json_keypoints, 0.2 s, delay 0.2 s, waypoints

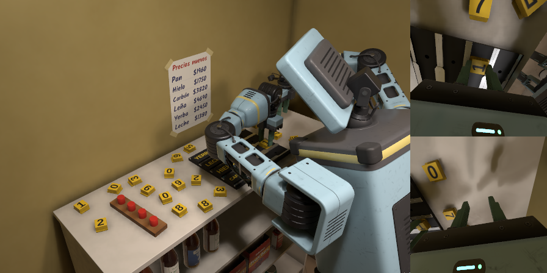R 571 -246 63, 1 1 -100, 20 -98 -1, 44. L 471 -52 35, 0 -1 -100, -99 -14 0, 33. Base. Camera -335 820 766, 70 -50 -52, -59 -81 -1
{"right": {"points": [569.8, -246.6, 183.0, 564.1, -214.6, 63.2, 577.0, -277.1, 62.8]}, "left": {"points": [470.5, -50.5, 154.9, 444.8, -55.5, 34.9, 497.0, -48.2, 35.0]}, "base": [0.0, 0.0, 0.000]}

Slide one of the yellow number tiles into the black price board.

{"right": {"points": [570.2, -246.6, 182.4, 564.5, -214.7, 62.5, 577.8, -277.2, 62.3]}, "left": {"points": [470.1, -51.1, 152.9, 449.8, -55.5, 32.6, 493.8, -49.3, 33.2]}, "base": [0.0, 0.2, 0.000]}
